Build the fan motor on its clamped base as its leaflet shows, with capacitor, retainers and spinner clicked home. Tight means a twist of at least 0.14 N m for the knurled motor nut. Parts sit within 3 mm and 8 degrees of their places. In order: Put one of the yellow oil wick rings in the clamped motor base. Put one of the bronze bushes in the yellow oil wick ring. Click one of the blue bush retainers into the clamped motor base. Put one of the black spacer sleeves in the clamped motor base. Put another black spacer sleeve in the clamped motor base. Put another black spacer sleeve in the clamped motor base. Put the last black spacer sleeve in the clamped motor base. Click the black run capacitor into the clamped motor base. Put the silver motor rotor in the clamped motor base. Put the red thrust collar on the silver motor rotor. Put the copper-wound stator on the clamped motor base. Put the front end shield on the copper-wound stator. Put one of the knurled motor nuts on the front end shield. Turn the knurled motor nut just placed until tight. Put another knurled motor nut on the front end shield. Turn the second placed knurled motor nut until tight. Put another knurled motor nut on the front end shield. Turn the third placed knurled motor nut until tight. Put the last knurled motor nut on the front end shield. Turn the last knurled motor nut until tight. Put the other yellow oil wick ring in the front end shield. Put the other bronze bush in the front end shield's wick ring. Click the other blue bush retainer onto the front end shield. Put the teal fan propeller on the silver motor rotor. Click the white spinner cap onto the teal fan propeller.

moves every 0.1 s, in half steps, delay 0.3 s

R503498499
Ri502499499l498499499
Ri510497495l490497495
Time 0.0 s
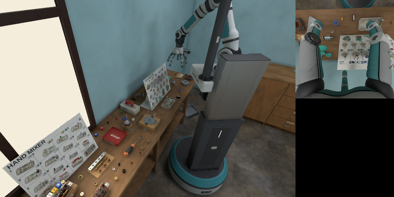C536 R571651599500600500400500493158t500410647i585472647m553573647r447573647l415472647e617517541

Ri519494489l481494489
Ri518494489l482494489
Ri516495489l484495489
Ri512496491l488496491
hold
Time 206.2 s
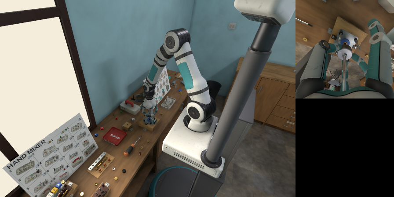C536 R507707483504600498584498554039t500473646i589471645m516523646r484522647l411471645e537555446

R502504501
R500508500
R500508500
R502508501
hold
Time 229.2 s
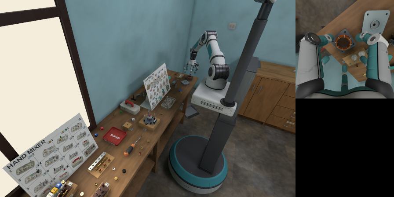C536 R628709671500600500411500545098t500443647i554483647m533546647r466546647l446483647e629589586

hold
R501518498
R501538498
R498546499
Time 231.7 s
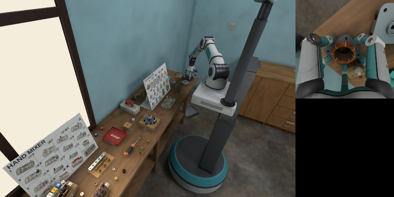C536 R628728671500600500411500545088t500447647i547485647m530542647r470542646l453485647e629602591

Rt500524494m488474491r512474491
Rm491474491r509474491
Rm491473491
hold
Rm492472491r508473491
R501492498
R501484498i469509489m493472491r506472491
R501474498
R501464498t500524493m495472491r506472491
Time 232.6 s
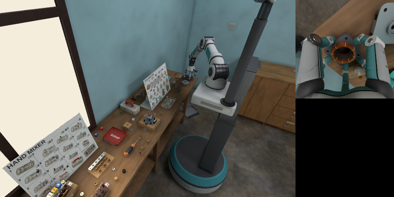C536 R628728671500600500411500545079t500450646i545486646m523539646r476539646l455486646e629602591

R501454498
R501448498m496472491r505472491
R501438498
R499424496m497472491r503472491
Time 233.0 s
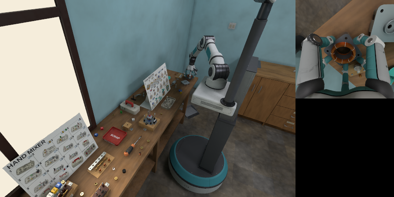C536 R628725671500600500411500545079t500449646i545485646m524539646r476539646l455485646e629599590

R488414479
R470412447r502471491l531511488
R450428419m498472491
R437454400
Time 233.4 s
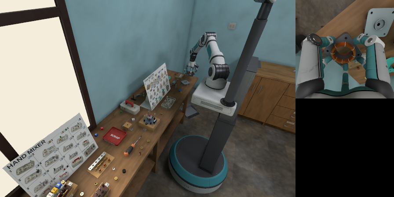C536 R628712671500600500411500545079t500449646i545485646m524538646r476538646l455485646e629591587

R430476389i469511488m499472491r501471491
R431480387m500472492r500471491
R431480387498502499500
R431480387
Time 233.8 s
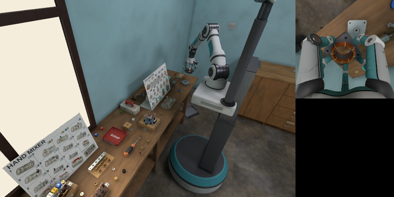C536 R618698655500600501411500545078t500448646i545485646m524538646r476538646l455485646e624572575

R431480387m501471492r499471491
R431478387499500502500
R431480387499502502500
R430480389
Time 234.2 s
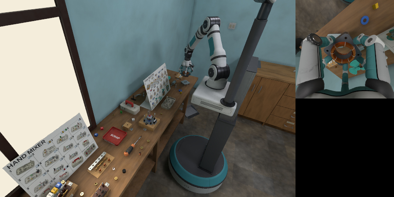C536 R602695630500600500411500546078t500448646i545485646m524538646r475538646l455485646e617559561

R430480389i468510488m502472492r499472492
R430480389
R430480389498502499500
R430480389l532510488
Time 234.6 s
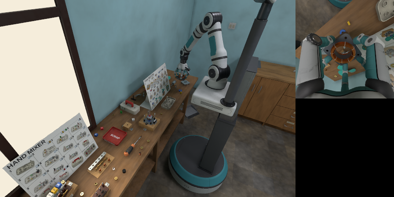C536 R586692606500600501412500547078t500448646i545485646m524537646r475537646l455485646e612550546

R430480389
R430480389
R430480389497502501500
R430480391
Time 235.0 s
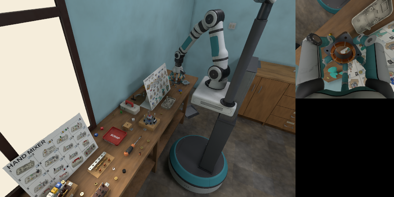C536 R570688581501600501412500548078t500448646i545485646m525537646r475537646l455485646e608545532

R430480391
R430480389i468510488m502473493r498473492l532509488
R430480389
R430480391497502501500
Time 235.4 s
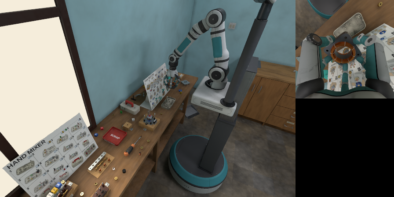C536 R554685557500600501413500549078t500448646i545485646m525537646r475537646l455485646e607542521

R430480391
R430480389
R430478391
R430478391i467509488m502474493r498474493l532508488
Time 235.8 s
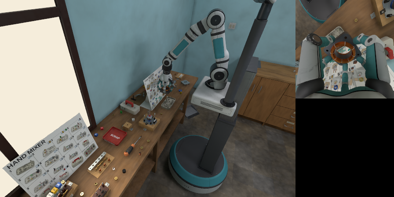C536 R538682532500600501413500549078t500448646i545485646m525537646r475537646l455485646e603542513

R428480390
R430482391497502501500
R436498402
R451522422
